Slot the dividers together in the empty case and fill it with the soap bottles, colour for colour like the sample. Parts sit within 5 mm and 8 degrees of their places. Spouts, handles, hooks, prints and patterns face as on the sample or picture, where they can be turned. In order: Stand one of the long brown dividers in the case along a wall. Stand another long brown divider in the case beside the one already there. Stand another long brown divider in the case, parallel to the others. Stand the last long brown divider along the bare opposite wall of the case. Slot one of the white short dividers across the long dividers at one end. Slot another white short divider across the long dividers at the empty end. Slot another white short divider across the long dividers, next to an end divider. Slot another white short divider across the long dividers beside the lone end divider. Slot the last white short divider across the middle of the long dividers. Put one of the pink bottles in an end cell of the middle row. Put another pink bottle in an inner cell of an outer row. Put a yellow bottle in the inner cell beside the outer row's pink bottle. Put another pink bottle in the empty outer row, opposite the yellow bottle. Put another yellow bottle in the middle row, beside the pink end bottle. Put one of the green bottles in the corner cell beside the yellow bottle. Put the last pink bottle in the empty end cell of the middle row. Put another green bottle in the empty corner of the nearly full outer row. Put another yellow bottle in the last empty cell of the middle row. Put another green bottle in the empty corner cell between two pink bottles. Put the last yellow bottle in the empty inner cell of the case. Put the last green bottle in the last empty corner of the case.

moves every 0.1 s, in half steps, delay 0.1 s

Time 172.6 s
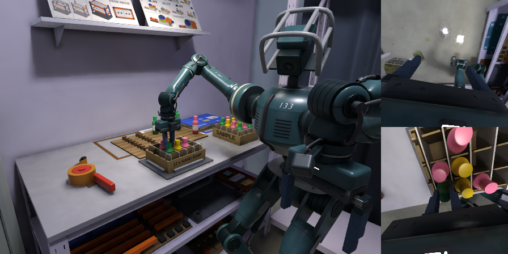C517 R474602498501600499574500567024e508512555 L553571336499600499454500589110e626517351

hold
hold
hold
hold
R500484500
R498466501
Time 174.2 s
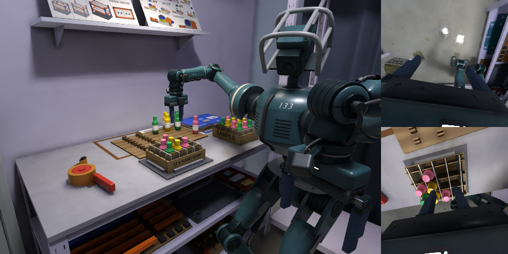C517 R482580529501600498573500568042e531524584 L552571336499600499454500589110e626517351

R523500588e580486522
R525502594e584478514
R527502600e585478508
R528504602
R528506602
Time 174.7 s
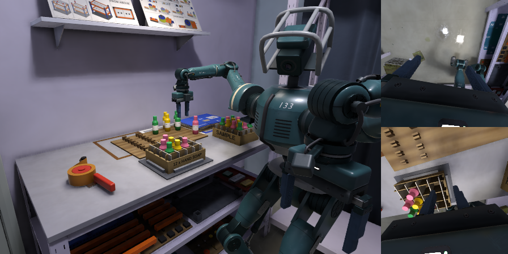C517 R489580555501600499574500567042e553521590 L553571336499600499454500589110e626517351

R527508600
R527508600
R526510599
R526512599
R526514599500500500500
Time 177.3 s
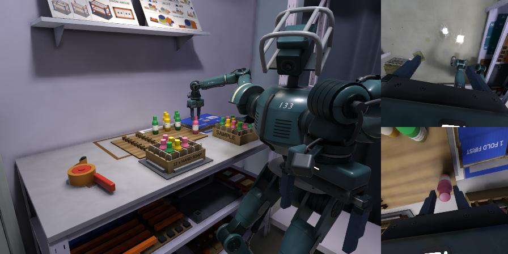C517 R506603621500600500574500567042e574531593 L553571336499600499454500589110e626517351

R500500500500500500479
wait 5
R500500500500500500496
hold
hold
hold
hold
R500482500
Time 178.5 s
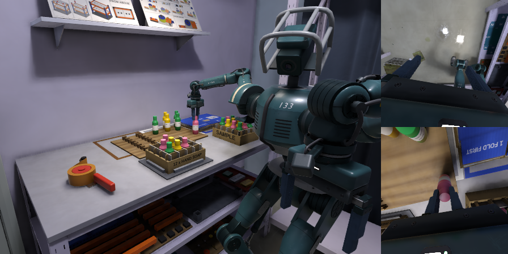C517 R506603621500600500574500567024e574531593 L553571336499600499454500589110e626517351

R499462498
R501444494
R499434486
R495436461
R490442432
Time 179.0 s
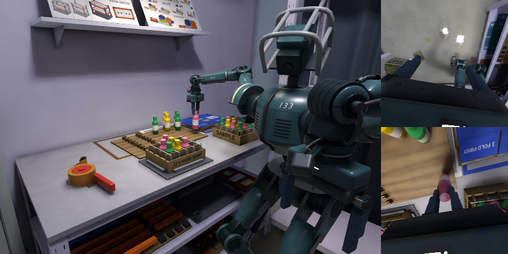C517 R506592620500600500574500567024e575527592 L553571336499600499454500589110e626517351

R487452414e509480488
R485464405e504484492
R484472401499500498500e497484492
R486478400e490490497
R485484398e485508507
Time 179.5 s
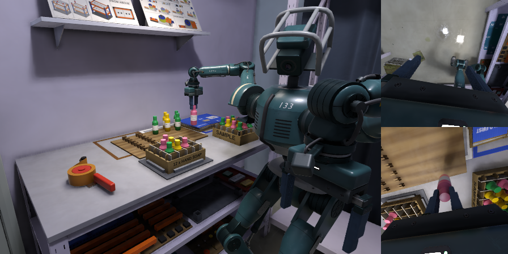C517 R502579596500600501574499567024e577521589 L553571336499600499454500589110e626517351

R483486397e477512510
R485488398e469502506
R485490398
R483492397
R483494397
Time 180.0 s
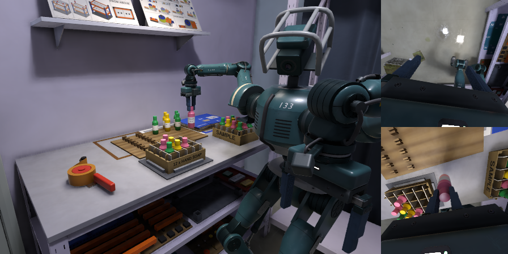C517 R498576568501600500574499567024e570521590 L552571336499600499454500589110e626517351

R482498398
R483502397
R483506402
R484510414
R490514437
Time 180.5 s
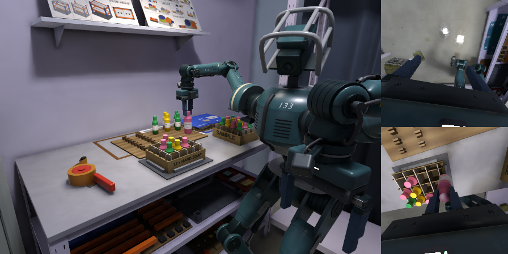C517 R494576540501600500574499567024e550521589 L552571336500600499454500589110e626517351

R493516462
R497510482
hold
hold
hold
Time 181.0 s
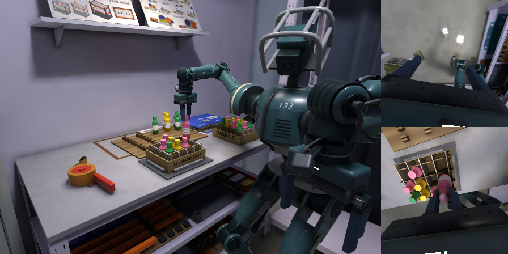C517 R492579530501600499574500567024e541523588 L552571336499600499454500589110e626517351

R499508498
R499518498
R499522498
R499520498
R500522500
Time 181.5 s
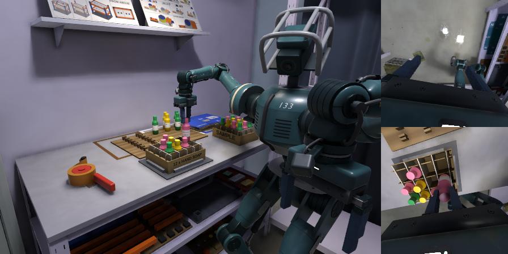C517 R492582530501600499574500567024e540524588 L552571336499600499454500589110e626517351

R500526500
R500528500
R500530500
R500528500
R500528500
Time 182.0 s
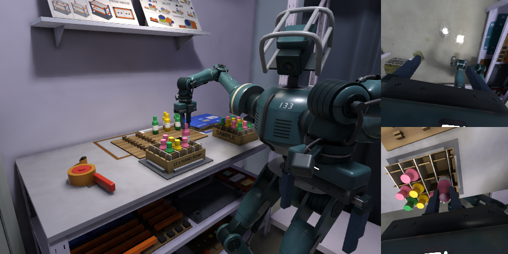C517 R492590530501600499574500567024e539525588 L553571336499600499454500589110e626517351

R500530500
R500530500
R500530500
R500528500
R500524500
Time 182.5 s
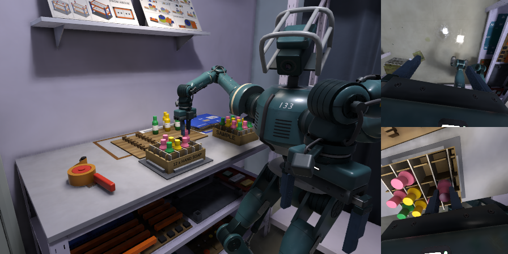C517 R492599530501600499574500567024e537527588 L552571336499600499454500589110e626517351

R500518500
R500510500
hold
hold
R500502500500500500511
hold
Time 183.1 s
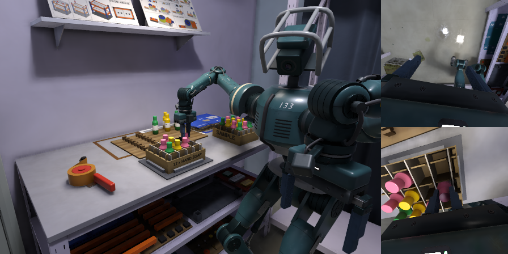C517 R492602530501600499574500567024e536528588 L553571336499600499454500589110e626517351

hold
hold
hold
hold
R500482500
R498464501
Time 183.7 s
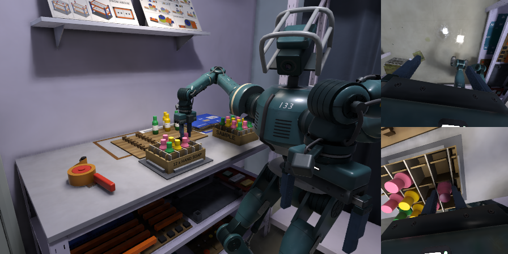C517 R492602530501600499574500567035e536528588 L552571336499600499454500589110e626517351

R496450505
R493442513500502500507
R479446539501506502500
R465456562505510504500
R454470578506514505500
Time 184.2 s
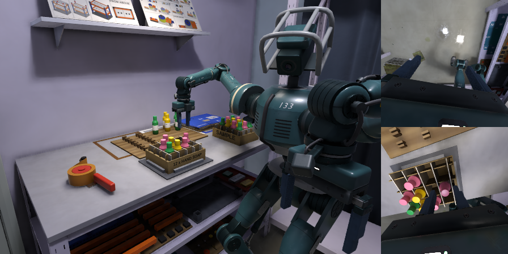C517 R488588536500600500576500565042e541524588 L553571336499600499454500589110e626517351

R449480585506516505500
R447486589508516507500
R447490589509514505500
R446494590509514505500
R446498590509516505500
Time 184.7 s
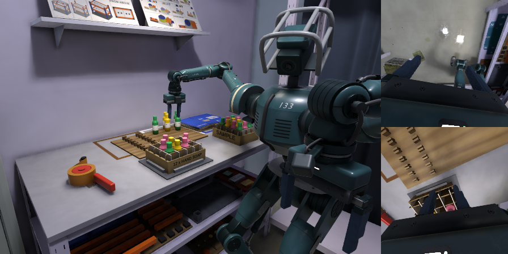C517 R474583560495600507584500554042e545522588 L553571336499600499454500589110e626517351

R447502592509516505500
R448504590509514505500
R447504589508514504500
R446506590510516503500
R444508588511516504500
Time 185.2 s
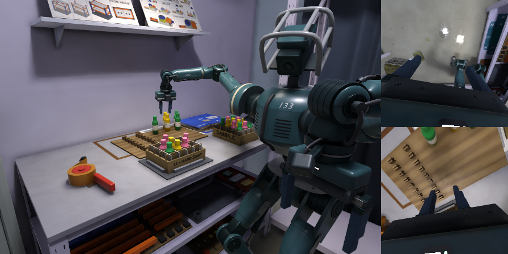C517 R460583585493599516591500541042e539525588 L553571336499600499454500589110e626517351

R445510586511514504500
R451512581509512505500
R455514573508512504500e452524484
R459514565507512502500e451524479
R464516555507510502500e454514477
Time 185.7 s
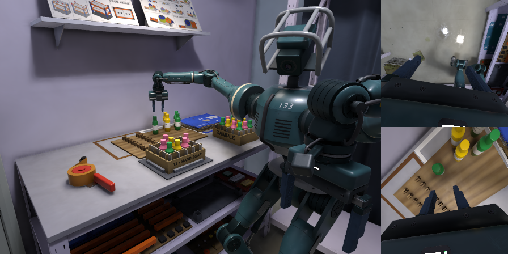C517 R447586607493597525596500528042e527533585 L553571336499600499454500589110e626517351

R469518549507508502500e456496469
R471516540505506504500e455490464
R475518530504504502500e461504469
R485516519
R495510509501502502500
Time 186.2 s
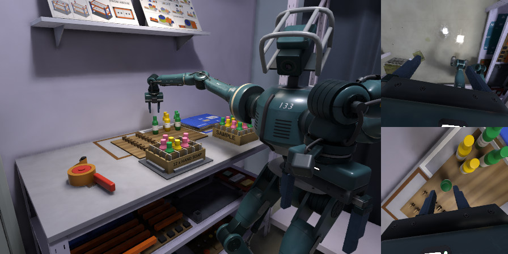C517 R440591619494595530598499522042e514534577 L552571336499600499454500589110e626517351

hold
hold
hold
R502512503
R505526506502500499500
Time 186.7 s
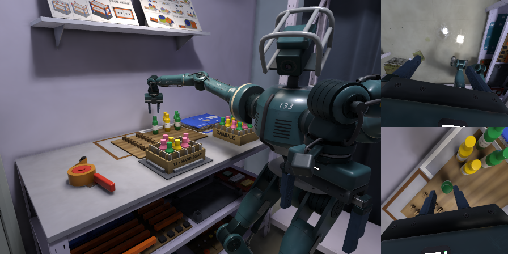C517 R439592620493595530598500521042e513535577 L552571336499600499454500589110e626517351

R505534506
R502536503
R501534502
R500528500
R500516500
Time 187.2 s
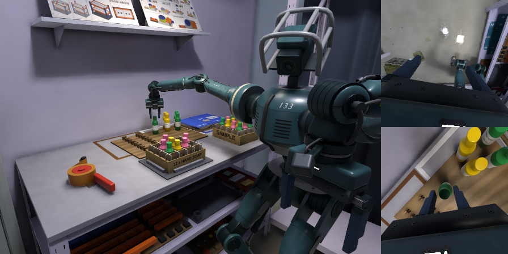C517 R440601621494595531598499521042e513538578 L553571336499600499454500589110e626517351

hold
hold
R500498500501500502479
hold
R500500500500500500500
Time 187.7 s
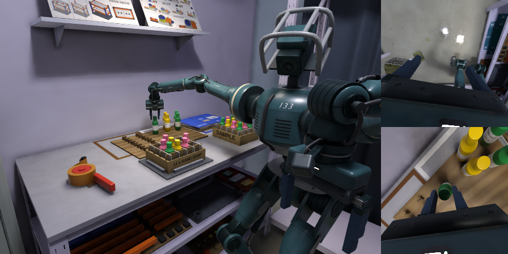C517 R440602621493595531598500521032e514539578 L552571336499600499454500589110e626517351

hold
hold
hold
R500484500500500500496
R500466500
R502450499
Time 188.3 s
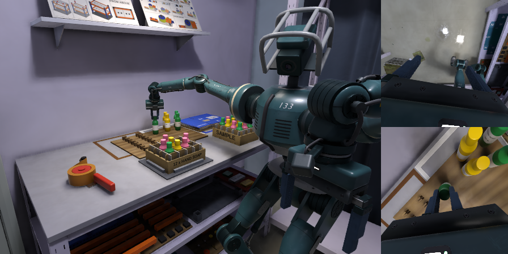C517 R440601621493595531598500521024e514538578 L552571336500600499454500589110e626517351

R505446494
R513450480
R521456469
R529456455e542464518
R538454438
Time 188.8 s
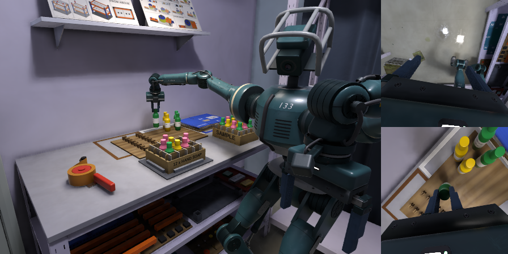C517 R443588617493595531598500521024e519533581 L552571336499600499454500589110e626517351

R547452426
R550454421499500498500
R552458420
R552462417
R551464415
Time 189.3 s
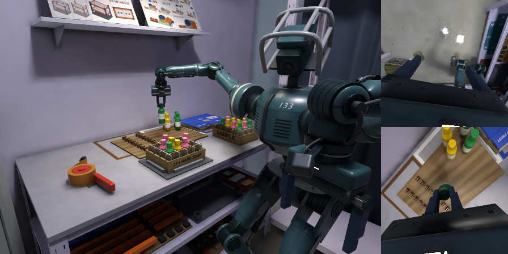C517 R455576597493595531598500522024e534520584 L552571336500600499454500589110e626517351

R551464415
R550466414
R550468411
R550470411
R551472412
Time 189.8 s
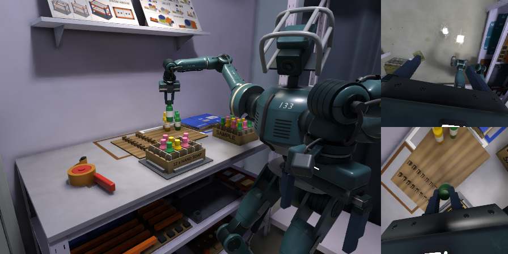C517 R469567574493595530598500522024e544511582 L553571336500600499454500589110e626517351

R550474411
R552478410
R550482408
R550486408
R552492410498500497500
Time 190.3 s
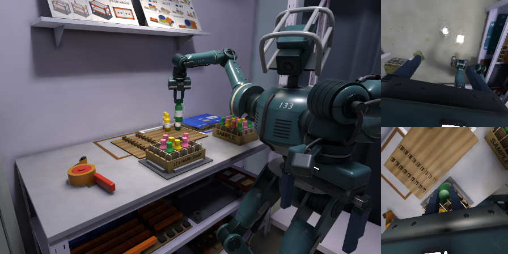C517 R484561550493595530598500521024e548504578 L552571336500600499454500589110e626517351

R552498407e486482478
R549510409497500500500e471496485
R543528421e463498485
R534546439e454506490
R518562464e452518499
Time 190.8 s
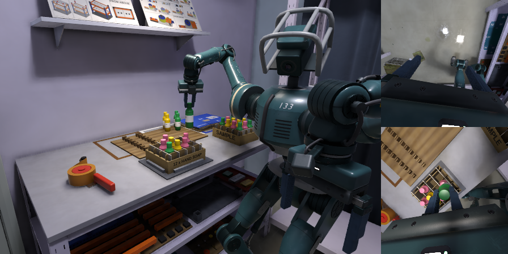C517 R497563527494595530598499521024e543500572 L553571336500600499454500589110e626517351

R505566484e460520501
R501552494
R499534498
R499516498
hold
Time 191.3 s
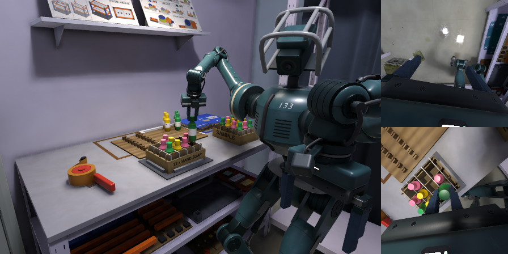C517 R500577522495596529598499521024e534503571 L553571336499600499454500589110e626517351

hold
hold
R502508499
R503516498
R502520499
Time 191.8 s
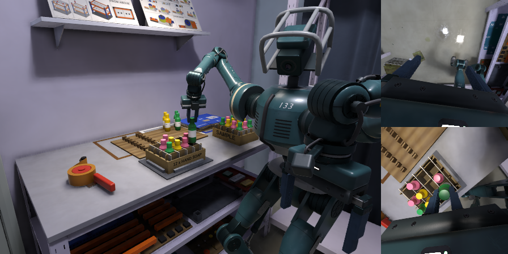C517 R500579522495596528598499521024e533504571 L553571336499600499454500589110e626517351

R500520497
R500524500
R500526500
R500528500
R500528500
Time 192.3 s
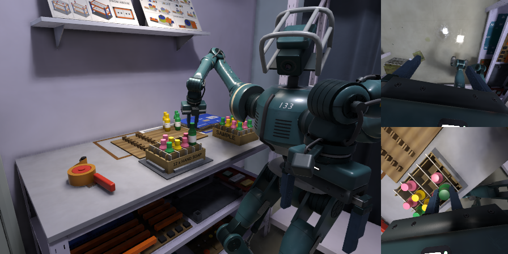C517 R500585521495596528598499521024e530504570 L552571336499600499454500589110e626517351

R500530500
R500528500
R499528498
R499528498
R500530500
